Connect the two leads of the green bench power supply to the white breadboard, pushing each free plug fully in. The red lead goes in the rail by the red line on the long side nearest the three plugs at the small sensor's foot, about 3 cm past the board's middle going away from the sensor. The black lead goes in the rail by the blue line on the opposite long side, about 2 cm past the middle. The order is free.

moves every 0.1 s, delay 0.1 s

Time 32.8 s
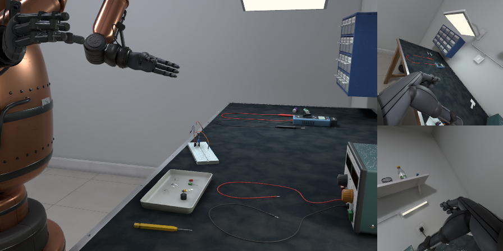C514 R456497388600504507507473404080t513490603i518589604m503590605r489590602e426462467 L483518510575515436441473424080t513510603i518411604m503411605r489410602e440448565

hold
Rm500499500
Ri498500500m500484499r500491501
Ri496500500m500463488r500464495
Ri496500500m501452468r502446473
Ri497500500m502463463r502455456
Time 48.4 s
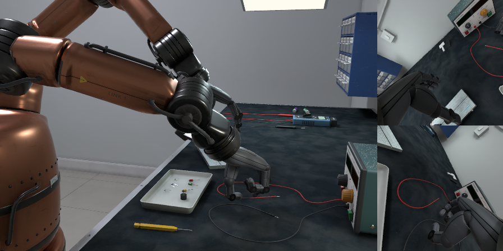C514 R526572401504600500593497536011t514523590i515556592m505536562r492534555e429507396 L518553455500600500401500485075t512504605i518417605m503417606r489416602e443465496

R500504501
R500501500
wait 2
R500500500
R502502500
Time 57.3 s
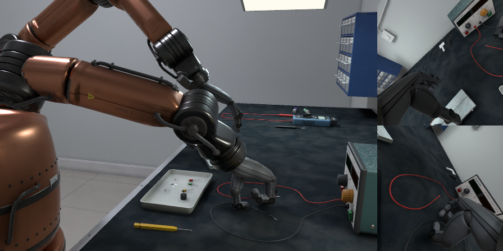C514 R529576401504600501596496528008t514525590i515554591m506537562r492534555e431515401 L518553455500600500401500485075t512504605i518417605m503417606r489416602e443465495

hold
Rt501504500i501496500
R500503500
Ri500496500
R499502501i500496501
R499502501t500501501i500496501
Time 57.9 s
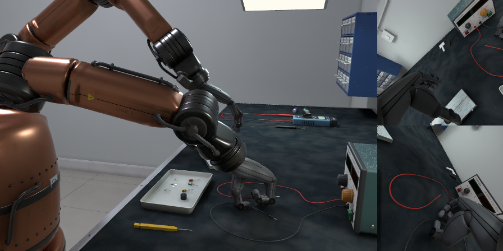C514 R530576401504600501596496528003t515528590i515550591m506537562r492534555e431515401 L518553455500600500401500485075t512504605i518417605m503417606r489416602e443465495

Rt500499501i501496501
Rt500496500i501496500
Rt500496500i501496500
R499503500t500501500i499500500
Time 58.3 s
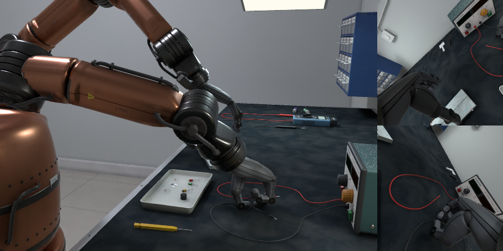C514 R530576401504600501596496528000t515529590i516546591m506537562r492534555e431515401 L518553455500600500401500485075t512504605i518417605m503417606r489416602e443465496

Rt500505499i500498499m500500499r500500499
Rt500508497i500496497m500500497r500500497
Rt501508497i501494497
Rt501506498m500500497
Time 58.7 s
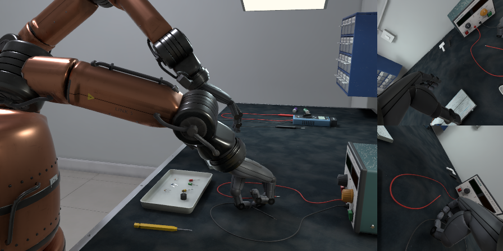C514 R529577401503600501596496528000t515531589i516543590m506537561r492534554e431515401 L518553455500600500401500485075t512504605i518417605m503417606r489416602e443465495

R499502501m500500497r500500498
Rt501506498i501495498r500500498
Rm500500497r500500498
Rr500500498
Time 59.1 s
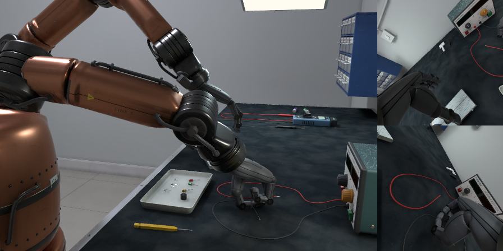C514 R529577401504600501596496528000t515532589i516543590m506537557r492534551e431515401 L518552455500600500401500485075t512504605i518417605m503417606r489416602e443465495

hold
R500503501t501506497i501494497m500500498r500500498
hold
hold
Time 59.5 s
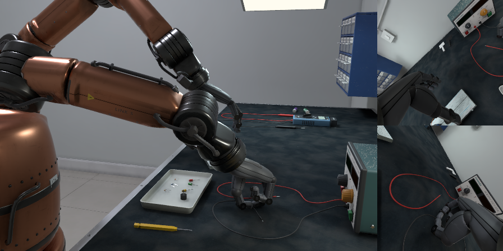C514 R530577401504600501596496528000t515532589i516542590m506537555r492534549e431516402 L518552455500600500401500485075t512504605i518417605m503417606r489416602e443465495

R500498500m500501498r500501499
R499495500
R499492500
R499490500t500508497i501494497r500501499
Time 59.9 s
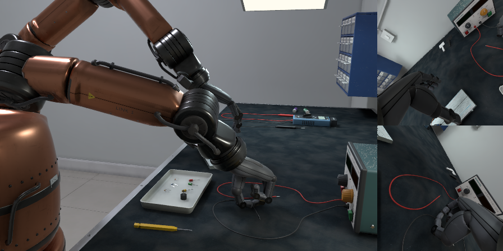C514 R529576401503600501596497528000t515532589i516542590m506538553r492534548e431514401 L518553455500600500401500485075t512504605i518417605m503417606r489416602e443465496

R500490500
R500491500
R500494500
Ri500493495r500501500
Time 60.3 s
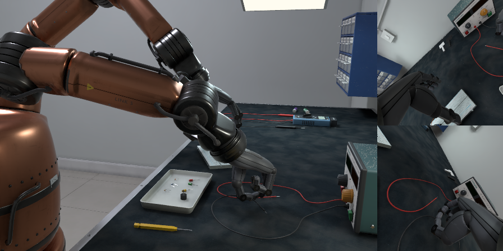C514 R529572401503600501596497528000t515533590i518542591m506538552r492535547e430511400 L518553455500600500401500485075t512504605i518417605m503417606r489416602e443465495

hold
hold
R500497500 L505497500499503497500t500489500i500512500m500511500r500511500
R499494501501501499500 L512495499498507495500
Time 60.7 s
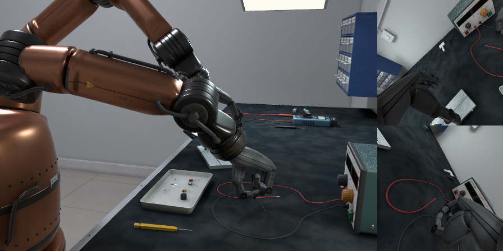C514 R529572401503600501596497528000t515533590i517542591m506538552r492536547e430511400 L518553455500600500401500485075t512504605i518417605m503417606r489416602e443465495

R499492503505504498500 L517493499498511492500i500511500m500511500r500511500
R498491504510507497500 L519492499498513490500t500492499i500510499m500512499r500511500
R497491507513508496500 L519491499498514490500t500490500i500511500m500512500r500512500
R496491508514509495500 L519492500499515490500t500490500i500512500m500512500r500512500
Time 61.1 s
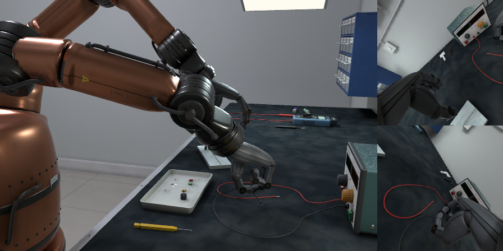C514 R529569402506599508597492522000t515533590i517543591m506538552r492536547e429507396 L525550454511599496401511499050t513493605i518430605m503430606r489429602e443465497

R496491511515510495500 L518493500500516490500t500489500i500512500m500512500r500513500
R496491513515510495500 L516494499501516491500t500490500i500512500m500513500r500513500
R495492515515510495500 L515495500501515491500t500489500i500511500m500511500r500511500
R495492517515509495500 L514496500502516491500t500489500i500506500m500506500
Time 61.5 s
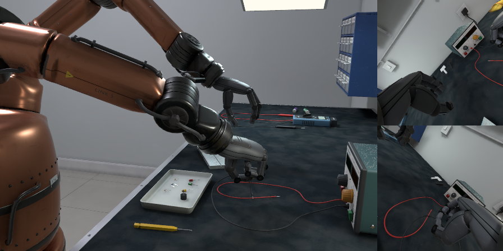C514 R528565408516595528598482505000t515533590i517543591m506538552r492536547e424501389 L533547454523597492406524523023t512481605i518445605m503445606r489445603e445466499

R495493519515509495500 L512497500503517492500t500498499i500502499m500502499
R495493520515509495500 L511498500503516492500t501494498i500505499m500503499
R494494520515509495500 L510499501503516492500t500498500i500501500m500501500
R494493521514509495500 L509500502504517492500t500493499i500503500m500502500
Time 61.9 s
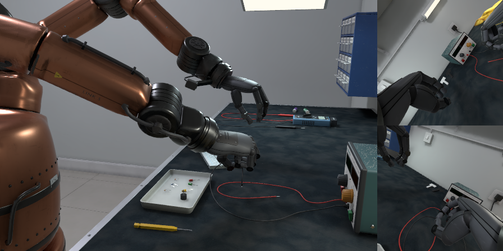C514 R526561416527585545596477486000t515533590i517543591m506538552r492536547e421497385 L539546454532594489417534545009t513473604i518452605m503452605r489452603e450472509

R494494523514509496500 L507502502505517493500t500492498i500503499m500502499
R495495524514509496500 L506503502505516494500t500501500i500499500m500499500
R495496523514509495500 L505505501506517495500t500502501m500499500
R495497523514509495500 L504506501506517495500
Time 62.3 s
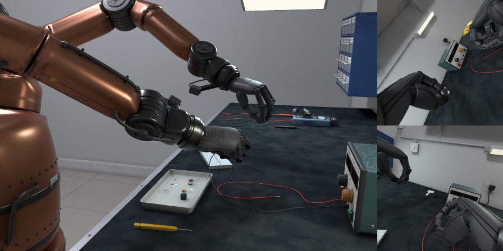C514 R524558426540572557591475467000t515533590i517543591m506538552r492536547e420495384 L543547454539591486435537566000t513466603i518455605m503454605r489452602e453480518

R495497524514509495500 L503508502506517496500
R495497524514509496500 L502509503507516496500
R496497524514509496500 L501509503507516496500
R496498524513509495500 L500510503507517497500
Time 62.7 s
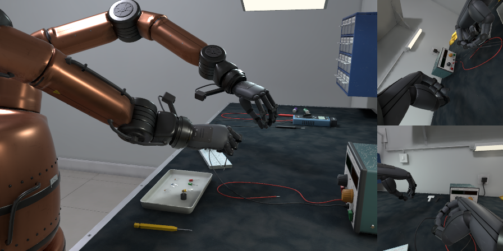C514 R522556438554554565583479448000t515533590i517543591m506538552r492536547e421500385 L544551455542590485460533586004t513469604i518452605m503452605r489452602e456489522

R497499523513509495500 L500512504507517498500
R497499523513509495500e508516510 L500513504508516499500
R497500522513509496500 L499514505508516499500
R498500522514509496500 L498515505508517500500
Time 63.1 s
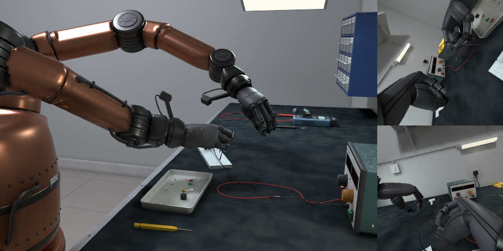C514 R521555447565539565574485435000t515533590i517543591m506538552r492536547e424506387 L544555457540590485481525595004t513469604i518452605m503452605r489452602e458495520

R499501521514509495500 L497516507509516501500
R500501520513509495500 L497515506508515501500
R500502520514509495500t502507496 L498509504505510500500
R501503519514509495500 L499504502503504500500
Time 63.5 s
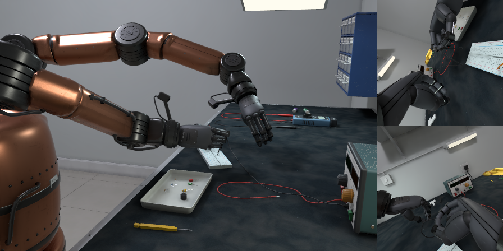C514 R521555456576521562564495423000t515533590i517543591m506538552r492536547e428515394 L543562459537592486505513599004t513469604i518452605m503452605r489452602e460505513

R502504518511507496500 L499501500
R504505517507505498500
R506505514503503499500
R507505511501501499500
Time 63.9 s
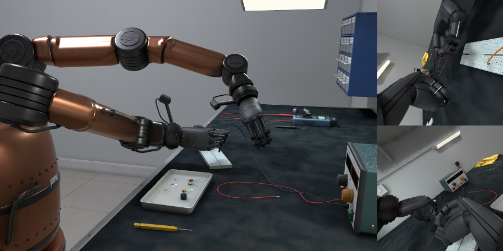C514 R523556463583508556555505417000t515533590i517542591m506538552r492536547e430524403 L543563460536592488509510599004t513469604i518452605m503452605r489452602e460507511

R504503506
R501501502
hold
hold
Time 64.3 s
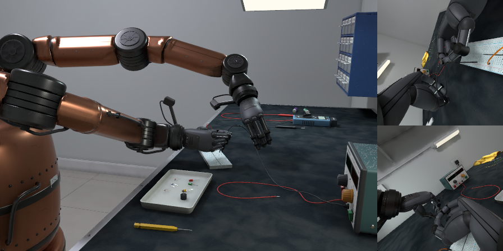C514 R525558466583506555554506416000t515533590i517542591m506538552r492536547e431526407 L543563460536592488509510599004t513469604i518452605m503452605r489452602e460507511

hold
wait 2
R500501500500500498500
R501503500500500495500
R502504500501500494500
